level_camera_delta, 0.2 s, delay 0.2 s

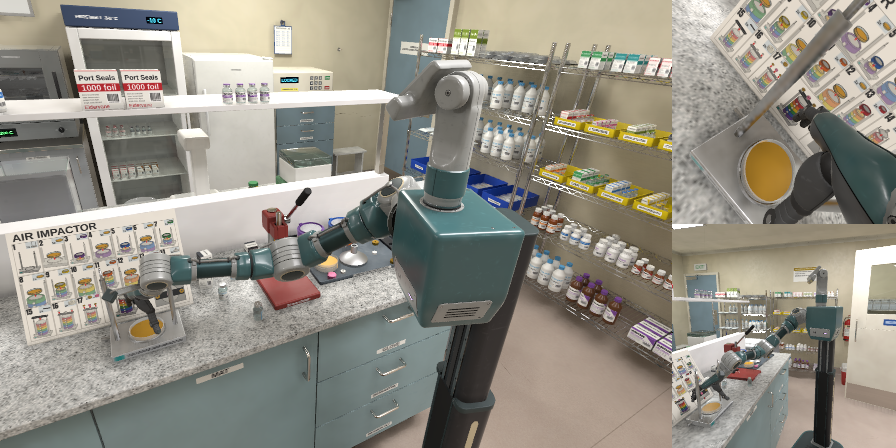R -481 723 822, 1 100 0, -74 1 67, 96, tips 15 -31 111, 21 126 110, 4 126 111, -13 127 108, -30 122 87. Base. Camera 789, 2 45 89, 100 -5 0

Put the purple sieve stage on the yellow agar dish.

R499481500500500500500t500498499i500500501m500500501r500500500l500500500 B500500500
